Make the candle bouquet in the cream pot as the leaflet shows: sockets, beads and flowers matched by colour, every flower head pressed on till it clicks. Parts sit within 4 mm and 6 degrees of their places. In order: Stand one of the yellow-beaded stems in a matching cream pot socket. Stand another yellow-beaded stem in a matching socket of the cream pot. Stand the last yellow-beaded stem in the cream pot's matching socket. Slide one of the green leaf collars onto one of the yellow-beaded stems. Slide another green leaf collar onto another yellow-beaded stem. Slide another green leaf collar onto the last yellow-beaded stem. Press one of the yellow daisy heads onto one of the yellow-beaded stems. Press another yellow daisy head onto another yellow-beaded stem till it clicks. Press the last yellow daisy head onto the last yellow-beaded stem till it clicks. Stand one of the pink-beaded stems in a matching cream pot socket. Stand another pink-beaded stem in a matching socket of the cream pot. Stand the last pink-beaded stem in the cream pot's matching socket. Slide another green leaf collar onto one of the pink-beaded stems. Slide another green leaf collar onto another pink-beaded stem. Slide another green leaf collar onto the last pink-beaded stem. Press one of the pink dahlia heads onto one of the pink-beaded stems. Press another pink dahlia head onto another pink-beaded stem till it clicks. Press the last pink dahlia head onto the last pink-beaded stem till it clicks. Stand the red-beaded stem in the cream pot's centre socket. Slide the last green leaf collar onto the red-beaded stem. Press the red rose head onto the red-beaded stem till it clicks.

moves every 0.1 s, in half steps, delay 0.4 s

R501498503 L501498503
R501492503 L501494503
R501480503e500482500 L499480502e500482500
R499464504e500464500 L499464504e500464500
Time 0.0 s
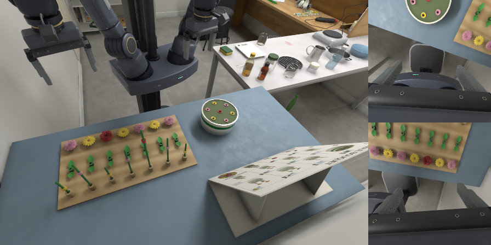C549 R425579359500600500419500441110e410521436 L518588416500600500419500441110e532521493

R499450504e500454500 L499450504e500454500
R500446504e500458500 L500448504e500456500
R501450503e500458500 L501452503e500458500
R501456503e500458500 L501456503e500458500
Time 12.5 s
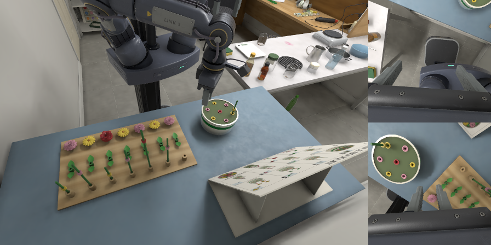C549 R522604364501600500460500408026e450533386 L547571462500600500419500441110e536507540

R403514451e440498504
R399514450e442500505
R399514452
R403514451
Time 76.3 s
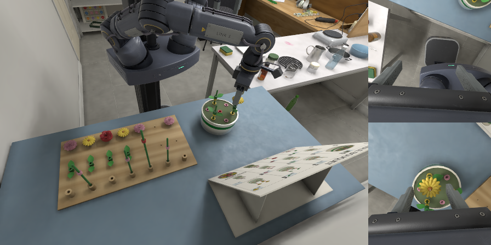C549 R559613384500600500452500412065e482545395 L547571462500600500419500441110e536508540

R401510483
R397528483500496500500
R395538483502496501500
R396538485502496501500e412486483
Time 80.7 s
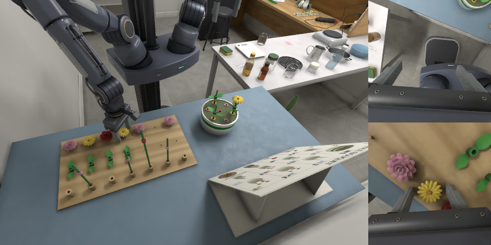C549 R445652363500600500468500405065e403534391 L547571462500600500419500441110e536508539

R501498503498500499490
hold
hold
hold
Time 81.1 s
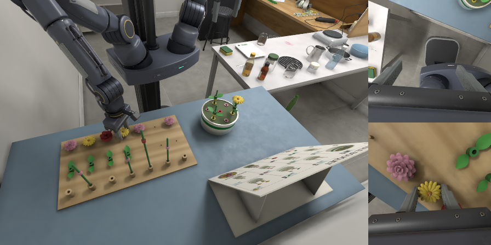C549 R445652363500600500468500405045e403534390 L547571462500600500419500441110e536508539

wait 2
R499486502
R501468503
R509442506500502500500
R522424511500506500500
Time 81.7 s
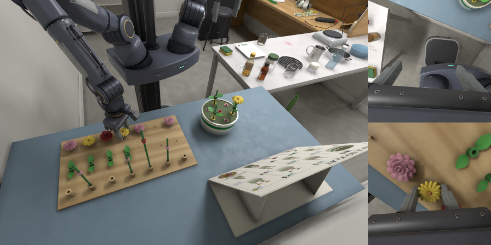C549 R445652363500600499468500405045e403533391 L547571462500600500419500441110e536508539

R549426517502508501500
R574438525502508501500e524478509
R590450527500506500500
R595464531500506500500
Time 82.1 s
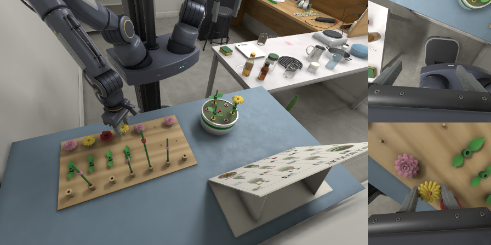C549 R447643363500600499466500406045e403529394 L547571462500600500419500441110e536508539

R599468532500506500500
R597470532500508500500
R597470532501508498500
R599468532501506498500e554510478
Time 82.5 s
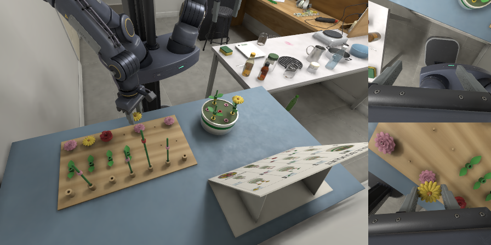C549 R463631368500600500461500408045e408523398 L547571462500600500419500441110e536507539

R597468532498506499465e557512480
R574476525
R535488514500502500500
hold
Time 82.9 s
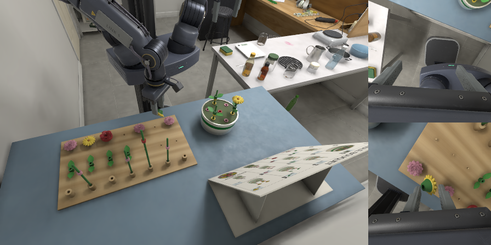C549 R484625375500600500456500410035e420523394 L547571462500600500419500441110e536507539

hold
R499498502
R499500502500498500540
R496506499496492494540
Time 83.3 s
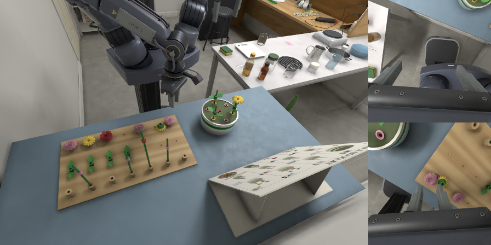C549 R497621379499600500454499411020e429525391 L547571462500600500419500441110e536508540

R491514496492484486540
R487518495493478480540
R486522492492474477540
R485522494492472476540
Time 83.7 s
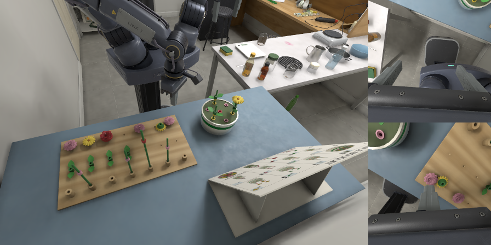C549 R496621379500600500455500411000e429525391 L547571462500600500419500441110e536508540

R486522497494472476529
R487522495494472476500
R487522495497472475500
R486520497497472475500
